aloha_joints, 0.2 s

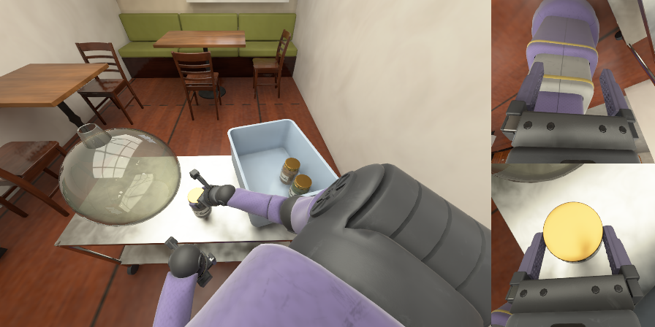R joints 16 24 -29 71 28 -22 0, 433 -158 137, 72 23 -65, 30 -95 0, 68. L joints 9 0 -48 89 4 -92 48, 226 -20 124, 0 0 -100, 0 -100 0, 68. Torso joints 399. Camera 90 -58 697, 45 -47 -76, -72 -69 0
[0.152, 0.009, -0.840, 1.549, 0.068, -1.600, 0.841, 1.00, 0.274, 0.417, -0.512, 1.232, 0.486, -0.392, 0.002, 1.00, 0.399]

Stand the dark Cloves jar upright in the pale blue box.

[0.152, 0.008, -0.840, 1.548, 0.068, -1.599, 0.841, 1.00, 0.324, 0.393, -0.536, 1.160, 0.504, -0.374, -0.014, 1.00, 0.399]
